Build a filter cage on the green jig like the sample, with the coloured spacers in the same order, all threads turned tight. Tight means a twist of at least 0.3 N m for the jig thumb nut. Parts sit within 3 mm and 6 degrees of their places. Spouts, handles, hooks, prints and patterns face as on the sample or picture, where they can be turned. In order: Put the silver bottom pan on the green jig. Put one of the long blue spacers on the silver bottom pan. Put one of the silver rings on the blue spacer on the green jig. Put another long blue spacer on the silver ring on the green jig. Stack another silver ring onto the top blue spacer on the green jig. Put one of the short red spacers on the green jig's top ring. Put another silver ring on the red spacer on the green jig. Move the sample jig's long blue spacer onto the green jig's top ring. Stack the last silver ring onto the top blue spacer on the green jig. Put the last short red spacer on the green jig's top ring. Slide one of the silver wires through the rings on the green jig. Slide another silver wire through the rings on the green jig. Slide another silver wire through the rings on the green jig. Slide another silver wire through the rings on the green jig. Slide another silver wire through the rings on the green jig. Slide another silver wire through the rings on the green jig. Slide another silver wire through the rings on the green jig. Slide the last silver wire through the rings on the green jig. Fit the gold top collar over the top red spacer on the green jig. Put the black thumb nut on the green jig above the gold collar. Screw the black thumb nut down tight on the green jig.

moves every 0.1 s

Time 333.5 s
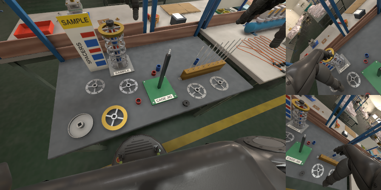C560 R578530321500600500481500598096t515488623i521606624m504606625r487607622l472604602e632518248 L494527346500600500519500402096t515512623i521394624m504394625r487393622l472396602e429504290 E489553

R499499499 L499499499
Lm500502500
Li498500500m500519499r500511501l500502501
Li496500500m500544485r500542494l502524507
Li495500500m502556462r502564467l506554496
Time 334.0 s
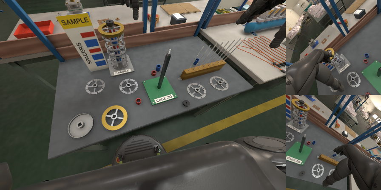C560 R578530321500600500481500598096t515488623i521606624m504606625r487607622l472604602e632518248 L494527346500600500519500402087t515512623i518395624m504426618r487421621l473409608e429503290 E489553

Lm502543456r503553448l507562468
Li498500500m502519468r502525453l504539454
Lm501505486r501504475l502513465
Lm500501493l501500485
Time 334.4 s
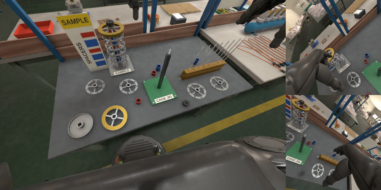C560 R578530321500600500481500598096t515488623i521606624m504606625r487607622l472604602e632518248 L494527346500600500519500402072t515512623i516395624m506457579r490460568l478461565e429503290 E489553

Li500501500m500500495r500500497l501500493
L497500496500501500500t500494501i500506501
L494502492500503500500t500489501i500511501
L486507484499507499500t500488501i499514501
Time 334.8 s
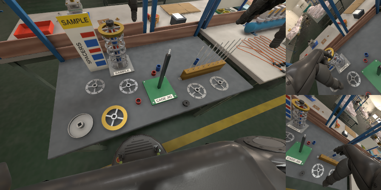C560 R578530321500600500481500598096t515488623i521606624m504606625r487607622l472604602e631518248 L492528345500600500516500401060t515504624i516404625m506456574r490460566l479461560e428504289 E489553

L478511475497512499500t500487500i500514500
L471518468496516497500t500487500i500512500
L466525465495518496500t500494500i500505500
L463532467495518494500t500493500i500504500
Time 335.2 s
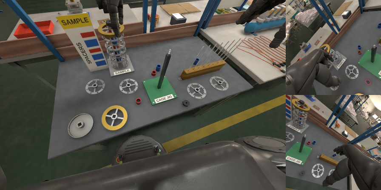C560 R578530321500600500481500598096t515488623i521606624m504606625r487607622l472604602e632518248 L481536333503600495495495400041t515492624i515416625m506456574r490460566l479461559e410511287 E489553

L461537471494518493500t500494500i500506500m500500499r500499499e443539480
L461540474493518491500t500483499i501517499m500500497r500499498l500499498e445544474
L461541476493518491500t500498500i500502500m501500500r500499500l500499500e448547470
L461542477494517490500t500503500i500495500m500500501r500500501l500500501e453546464
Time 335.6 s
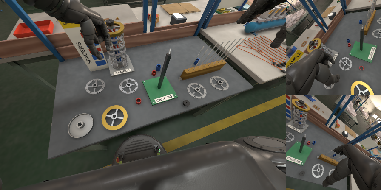C560 R578530321500600500481500598096t515488623i521606624m504606625r487607622l472604602e632518248 L467552322512598485470489405027t515482624i516425625m506456573r490459565l479460559e388528277 E489553

L461543477494517490500
L462543476494517491500
L463543475494517491500
L466544473495518491500
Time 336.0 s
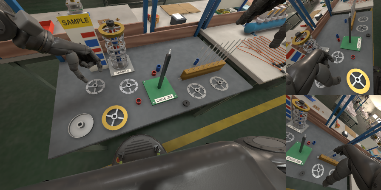C560 R578530321500600500481500598096t515488623i521606624m504606625r487607622l472604602e632519249 L453569313520594473448487416036t515488624i516418625m506456574r490460566l478461560e374544261 E489553

L470544471497518491500
L475545468498519492500
L478545467499519492500
L479545467500519493500
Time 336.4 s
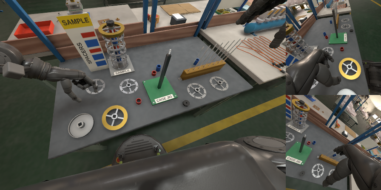C560 R578530322500600500481500598096t515488623i521606624m504606625r487607622l472604602e632518249 L443587300523591466427493432036t515488624i516418625m506456574r490460566l478461560e367554243 E489553

L478544470500519494500
L476542473499519495500
L473539478498519495500
L471537481498520496500e499504492
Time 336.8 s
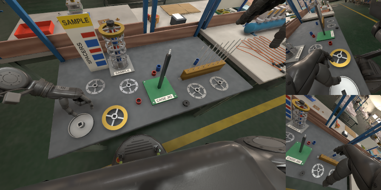C560 R578530322500600500481500598096t515488623i521606624m504606625r487607622l472604602e632518249 L434603290520589459412498453036t515488624i516418625m506456574r490460566l478461560e365558233 E489553

L470536483498520497500
L471533484498519498500
L474530485497517498500
L480523488498514499500
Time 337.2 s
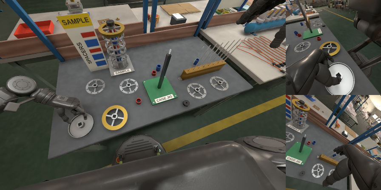C560 R578530321500600500481500598096t515488623i521606624m504606625r487607622l472604602e632518249 L423616283512587452403500475036t515488624i516418625m506456574r490460566l478461560e366560233 E489553

L487515493499509500500
L493508497500505500500
L497503499
hold
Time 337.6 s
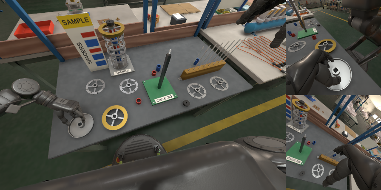C560 R578530321500600500481500598096t515488623i521606624m504606625r487607622l472604602e632518249 L420619282509587451402500482036t515488624i516418625m506456574r490460566l478461560e366562233 E489553

hold
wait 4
L502504500t500496500i500503500
L504510500t500494500i500505500
L504515500
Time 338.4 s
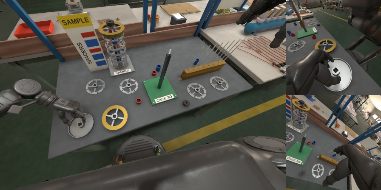C560 R578530321500600500481500598096t515488623i521606624m504606625r487607622l472604602e632518249 L421621282509587451402500482032t515486624i516420625m506456574r490460566l478461560e366562234 E489553

L502515500499500500500t500496500i500505500
L500513500t500496500i500505500
L500510500
L500506500t499496500i499504500
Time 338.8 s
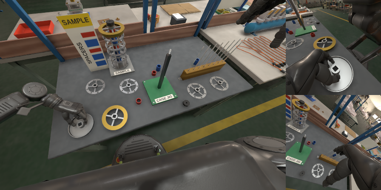C560 R578530321500600500481500598096t515488623i521606624m504606625r487607622l472604602e632518249 L421626281509586451402500482025t515481624i516426625m506456574r490460566l478461560e367565235 E489553

L500503500t499496500i499504500
Lt500496500i500504500
Lt500496500i500505500
Lt500496500i500505500
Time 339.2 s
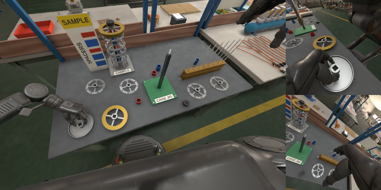C560 R578530321500600500481500598096t515488623i521606624m504606625r487607622l472604602e632518249 L421627281509586451402500482019t515477624i515430625m506456574r490460566l478461560e367565235 E489553

Lt500501500
Lt500496499i500503499
Lt501489497i501510497m500500498r500500497l500500498
Lt502481495i503517495m500500497l501500497
Lt502480495i503519495m500500497r500500497
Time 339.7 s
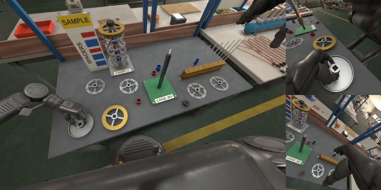C560 R578530321500600500481500598096t515488623i521606624m504606625r487607622l472604602e632518249 L421627281509586451402500482015t515475624i516433625m506456572r490460564l479461558e367565235 E489553

Lm500500497r500500497l501499497
L500498500t502481495i502519494m500500497r500500497
L500494500m500500497l501500498
L500487500m500500497r500500497l500500498
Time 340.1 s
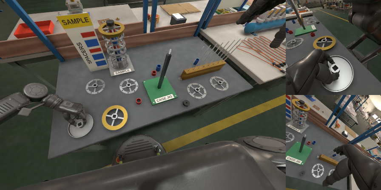C560 R578530321500600500481500598096t515488623i521606624m504606625r487607622l472604602e632518249 L421627281509586451402500482015t515474624i515433625m506456569r490460561l479460555e367565235 E489553

L501479501
L506472503500498500500m500500497r500499497l500500498
L514467506500495500500
L523465510500492500500i503518494m500500497r500499498l500499498
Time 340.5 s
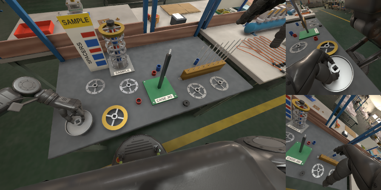C560 R578530321500600500481500598096t515488623i521606624m504606625r487607622l472604602e632518249 L425615283511587451403500477015t515475624i515433625m506456565r490459558l479460553e366562234 E489553

L533465513500489500500
L540465516500486500500e501494512
L544466517500485500500m500499499r499499499l500499499e502494515
L545467518500484500500e503496518
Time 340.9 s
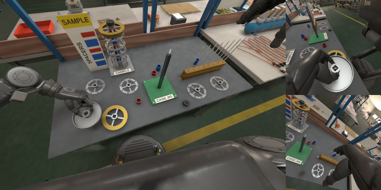C560 R578530321500600500481500598096t515488623i521606624m504606625r487607622l472604602e632518249 L441602289519587454408499460015t515475624i516433625m506456563r490458557l478459551e367560238 E489553

L546467519500484499500e505497522
L546469518500484499500r500498499
L546470518500485499500
L547471518500485500500
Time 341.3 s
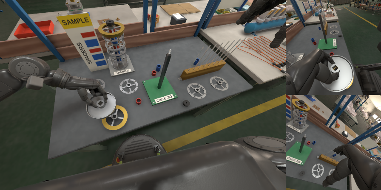C560 R578530321500600500481500598096t515488623i521606624m504606625r487607622l472604602e632518249 L459591297529587459419500442016t515475624i516433625m506455563r490457556l478458551e369559248 E489553

L548471519500485500500
L548472520500484500500
L547471520500484499500e521485541
L545470521500485499500e523480541
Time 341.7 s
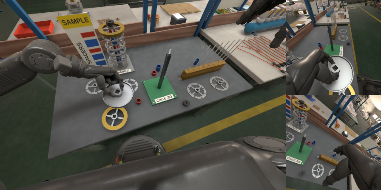C560 R578530321500600500481500598096t515488623i521606624m504606625r487607622l472604602e632518248 L478580305536587466432500427016t515475624i516433625m506455563r490457556l478458551e376556264 E489553

L543467522500486499500
L540466524500486500500
L537464526500486500500
L535463527500486500500
